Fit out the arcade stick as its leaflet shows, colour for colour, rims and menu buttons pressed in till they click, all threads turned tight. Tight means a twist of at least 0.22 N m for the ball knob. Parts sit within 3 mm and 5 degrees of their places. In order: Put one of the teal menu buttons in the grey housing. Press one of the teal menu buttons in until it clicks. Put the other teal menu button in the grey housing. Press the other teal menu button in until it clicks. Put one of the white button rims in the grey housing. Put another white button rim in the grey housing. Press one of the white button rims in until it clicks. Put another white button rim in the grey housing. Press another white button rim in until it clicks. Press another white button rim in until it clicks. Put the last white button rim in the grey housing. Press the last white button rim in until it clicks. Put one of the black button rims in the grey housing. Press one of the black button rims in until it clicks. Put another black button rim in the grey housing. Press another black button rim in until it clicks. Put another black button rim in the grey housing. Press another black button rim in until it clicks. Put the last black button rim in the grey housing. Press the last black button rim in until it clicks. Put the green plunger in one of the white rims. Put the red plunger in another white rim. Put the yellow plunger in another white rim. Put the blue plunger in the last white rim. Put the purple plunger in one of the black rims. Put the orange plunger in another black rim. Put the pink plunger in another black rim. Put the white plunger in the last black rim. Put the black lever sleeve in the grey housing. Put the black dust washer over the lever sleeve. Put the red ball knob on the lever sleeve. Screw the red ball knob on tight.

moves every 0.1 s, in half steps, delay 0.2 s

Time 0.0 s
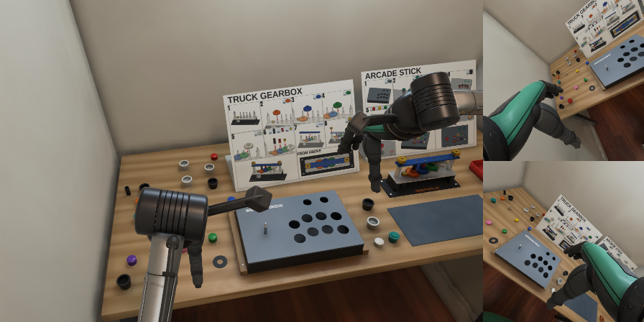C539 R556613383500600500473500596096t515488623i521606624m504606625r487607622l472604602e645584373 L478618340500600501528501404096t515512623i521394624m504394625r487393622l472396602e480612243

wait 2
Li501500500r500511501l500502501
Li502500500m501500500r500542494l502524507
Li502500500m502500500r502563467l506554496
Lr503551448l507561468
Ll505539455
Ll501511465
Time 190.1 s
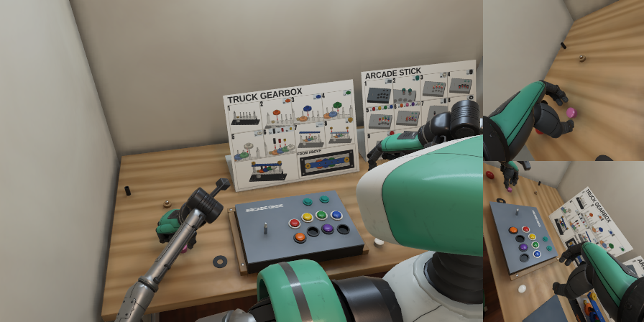C539 R587648414500600500427500568045t515517624i524576626m506577625r490540566l479539560e682621367 L458687400500600500586500450040t515481624i524426625m506425625r490460566l478461559e445650309

L500510500
L500522500500498498500
L500528500
L500526500
L500520500
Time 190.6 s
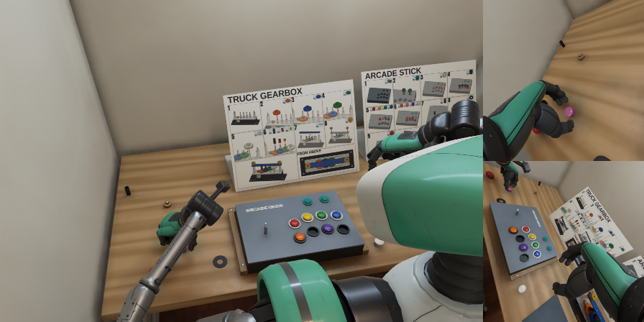C539 R587648414500600500427500568045t515517624i524576626m506577625r490540566l479539560e682621367 L458691400501600500587499450040t515481624i524426625m506425625r490460566l478461559e446651309

L500514498
L500506500
L500502500
hold
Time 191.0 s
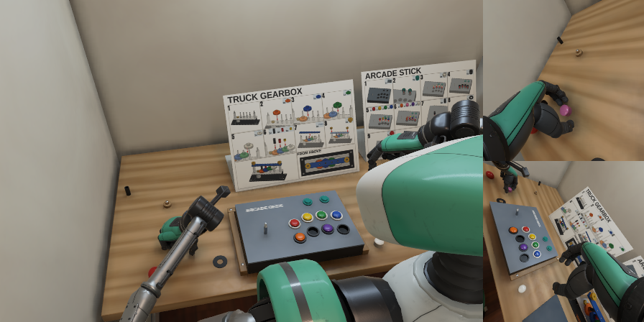C539 R587648413500600500427500568045t515517624i524576626m506577625r490540566l479539560e682621367 L458694400500600500587500450040t515481624i524426625m506426625r490460566l478461559e446652309

Li500499500
hold
L500502500500500500500
Lt500497500i500501500m500502500
L498496500t500492500i500507500m500508500
L496490499t500488500i500511500m500511500
Lt500489500i500511500m500511500
L500494500t500498500i500503500m500502500
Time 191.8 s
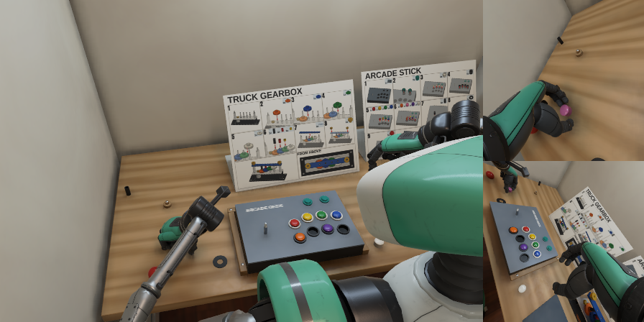C539 R587648414500600500427500568045t515517624i524576626m506577625r490540566l479539560e682621367 L457693400500600500587500450026t515474624i524432625m506432625r490460566l478461559e446651308

Lt500496498i499501499m500502499r500500499
Lt501490497i499503499m500503498r500500497l501500498
Lt501488497i499504499m500505498
Li499505499r500500497l501499497
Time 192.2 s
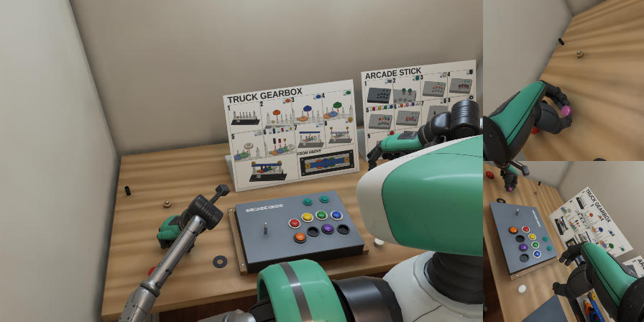C539 R587648414500600500427500568045t515517624i524576626m506577625r490540566l479539560e682621367 L457693400500600500587500450018t515469624i524436625m506436625r490460564l479460558e446651309

L500498500i499506498m500506498r500500497
L500492500i499507498l500500498
L500474500r500500497l500500498e494486503
L502452502i499506499l500500498
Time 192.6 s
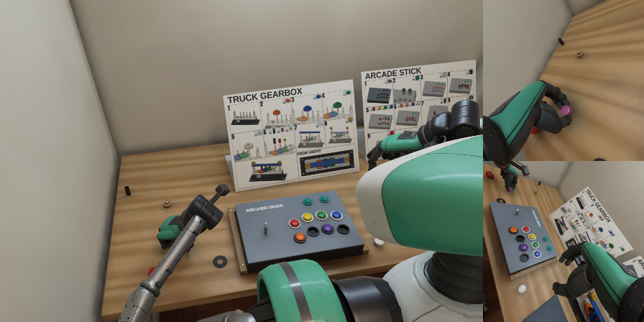C539 R587648414500600500427500568045t515517624i524576626m506577625r490540566l479539560e682621367 L457692400500600500587500450017t515469624i524436625m506437625r490460561l479460556e446651309

L507424511
L516408520500502500500r500499498l500499498
L528416530500512500500
L535436539500520500500
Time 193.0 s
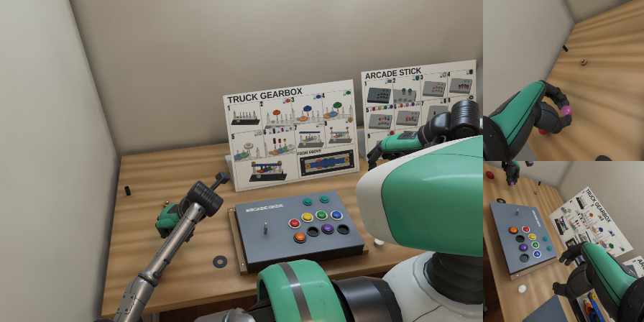C539 R587647414500600500427500568045t515517624i524576626m506577625r490540566l479539560e681621368 L459678402500600500587500450017t515469624i523436625m506437625r490460559l479459553e445650314

L541458546500528500500r500499498l500499498
L542474548500532500500
L541488546500530500500
L537494541500526500500r499498499
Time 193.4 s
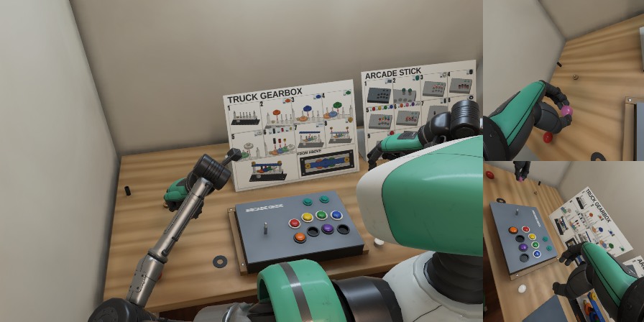C539 R587648414500600500427500568045t515517624i524576626m506577625r490540566l479539560e681621368 L467668411500600500576500435017t515469624i523436625m506437625r490459556l478458551e449652324

L545498540502530500500
L557500540502534500500
L572500533502534498500
L582500525500534498500e520506533
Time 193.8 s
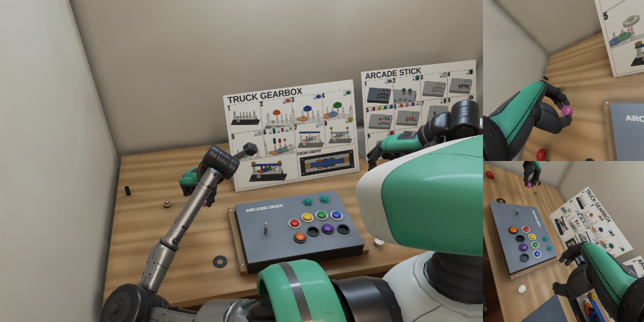C539 R587648414500600500427500568045t515517624i524576626m506577625r490540566l479539560e681621368 L477667420500600500560500420017t515469624i523436625m506437625r490457556l478458551e452654332

L594500506500532500500
L602498489500530500500
L607500471500528498500
L604498463500526498500
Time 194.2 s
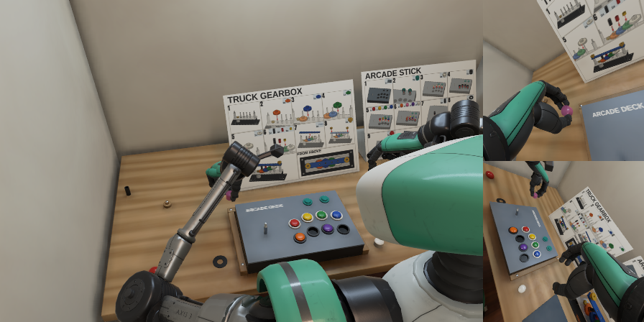C539 R587648414500600500427500568045t515517624i524576626m506577625r490540566l479539560e681621368 L498668421500600500538500407017t515469624i523436625m506437625r490457556l478458551e457656339

L602498459500524498500
L602498457500524500500
L602500457500524500500
L602502457500524498500
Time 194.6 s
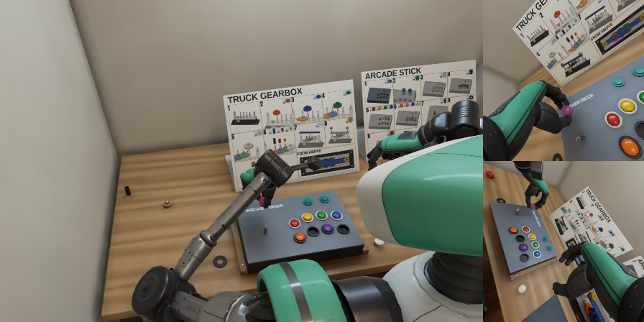C539 R587648414500600500427500568045t515517624i524576626m506577625r490540566l479539560e682621367 L520668413500600500521500402017t515469624i523436625m506437625r490457556l478458551e463660343

L600510458498524498500e539512529
L594520462498524500500
L570532471500520500500
L543540479500512498500
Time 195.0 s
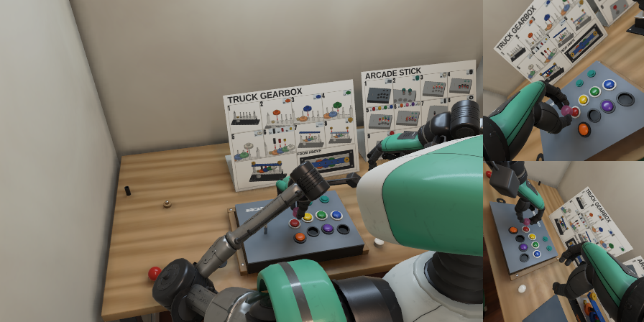C539 R587647414500600500427500568045t515517624i524576626m506577625r490540566l479539560e682621367 L538670405500600500506500400017t515469624i523436625m506437625r490457556l478458551e471663349

L519536490
L504526497
L500514500
hold
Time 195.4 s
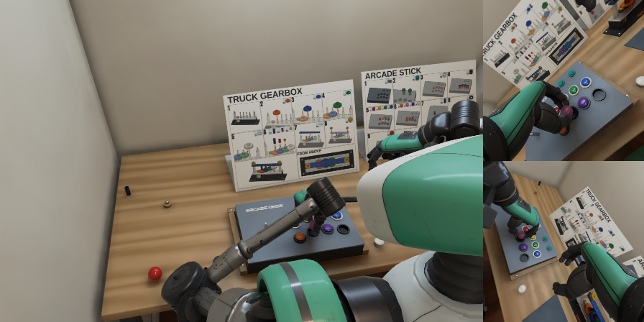C539 R587648414500600500427500568045t515517624i524576626m506577625r490540566l479539560e682621367 L544677403500600500501500400017t515469624i523436625m506437625r490457556l478458551e473666348

hold
hold
Lt500490497m500505499
hold
hold
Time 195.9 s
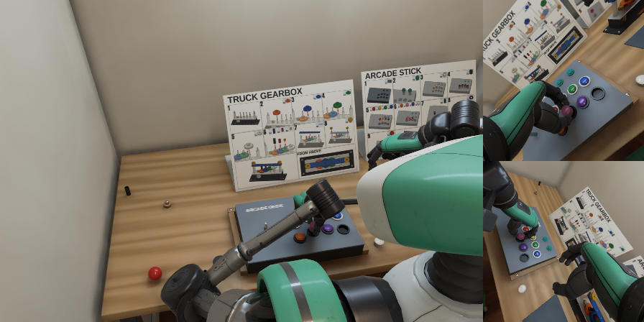C539 R587648414500600500427500568045t515517624i524576626m506577625r490540566l479539560e682621367 L544678403501600500501500400017t515469624i523436625m506437625r490457556l478458551e472666347

L500504498
L502508498
L502508500
L500506502
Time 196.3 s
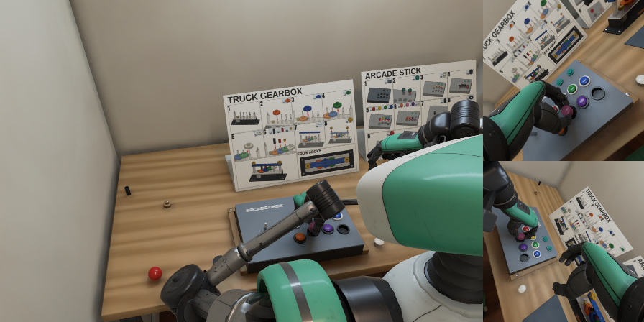C539 R587648414500600500427500568045t515517624i524576626m506577625r490540566l479539560e682621367 L544679403501600500501500400017t515469624i523437625m506437625r490457556l478458551e472666347

L498506502
L498506500
L498506500
L500506498
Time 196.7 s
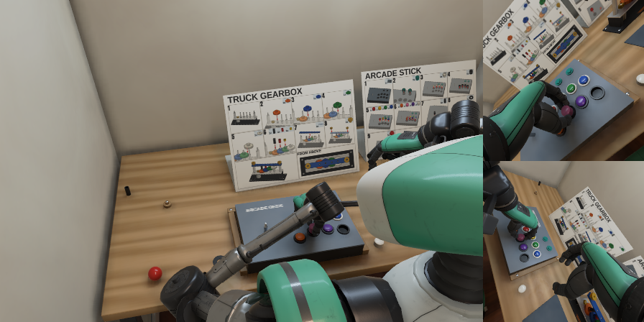C539 R587648414500600500427500568045t515517624i524576626m506577625r490540566l479539560e682621367 L544680403501600500501500400017t515469624i523437625m506437625r490457556l478458551e472667347

hold
L500502500
hold
hold
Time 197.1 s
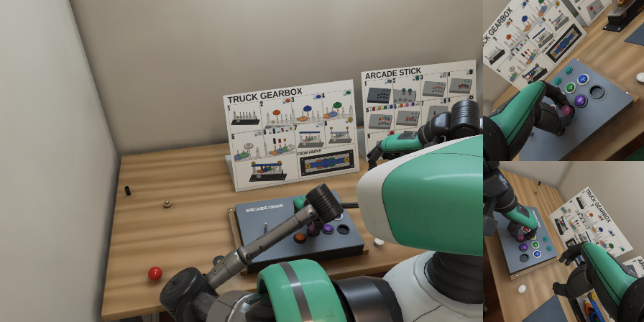C539 R587648414500600500427500568045t515517624i524576626m506577625r490540566l479539560e682621367 L544681403501600500501500400017t515469624i523437625m506437625r490457556l478458551e472667346

R500478498 Lt500492498i500504498m499504498
R500458500 L500502500t500497499i500501499m500501499
R500450500 Lt500501500i500499500m500499500
R500456500 Lt500501500i500499501
R500472500 Lt500502500i500498501m500498501
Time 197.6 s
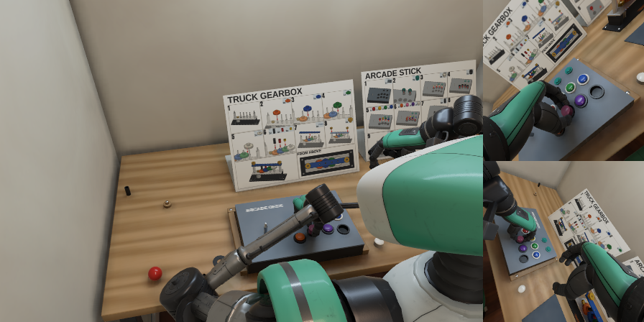C539 R587641413500600500427500568045t515517624i524576626m506577625r490540566l479539560e681619369 L544681403501600500501500400019t515470624i524436625m506437625r490457556l478458551e472667346

L500498500t500502500i500497500m500497501
L504484499500502500500t500506500i500494500m500492501r500501501l500501501
L512468500500504500500t500508500i500492500m500487500r500501502
L540466499500512500500t500507500m500491500r500502506l501502505
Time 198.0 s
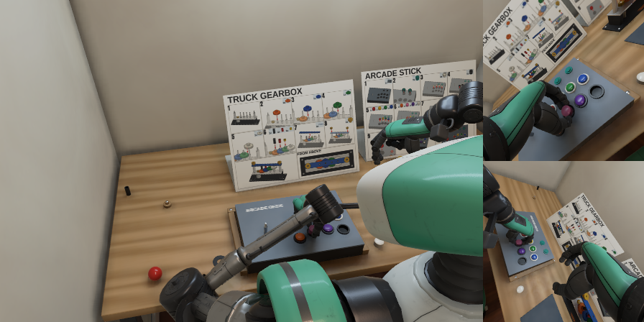C539 R587638413500600500427500568045t515517624i524576626m506577625r490540566l479539560e680618370 L544681403500600500501500400023t514472624i524433625m506435625r490457556l478458551e472667347

L569472497500520500500m500496500r500501504l501501503
L591484496500522502500r500503505l501501506
L601494495500520500500t501501500m500501500r500502504e568494549
Re502492496 L608504494500522500500l500501504
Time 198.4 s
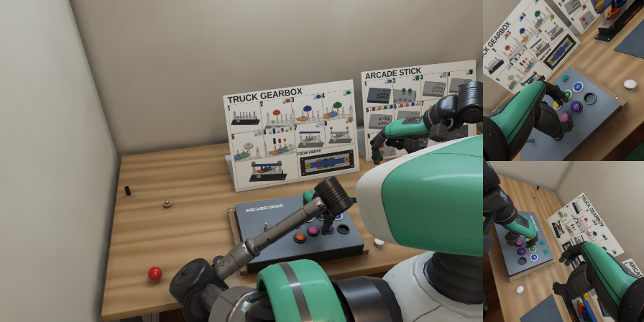C539 R587638414500600500427500568045t515517624i524576626m506577625r490540566l479539560e680618370 L556674403500600500489500401039t514480624i524426626m506425625r490460561l478460555e481666355

L606510493500522500500e561484540
L599522495502526498500r500499501e550478533
R500500498 L589536495502526498500r500499501e540490519
L563546496500518498500r500499501e530506504
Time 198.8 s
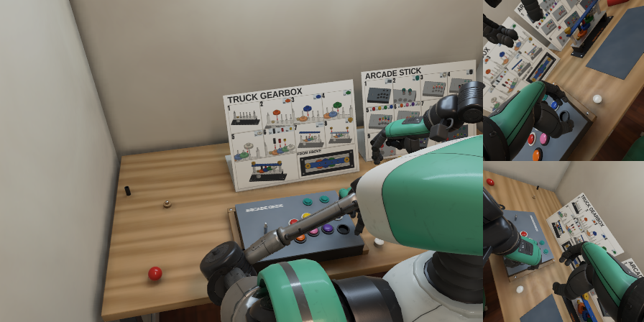C539 R587638414500600500427500568045t515517624i524576626m506577625r490540566l479539560e680617369 L578677402499600500473500404039t515480624i524426626m506425625r490461565l478461559e494663363

L537548497r500499501
L514540498
L502526498
L498512500
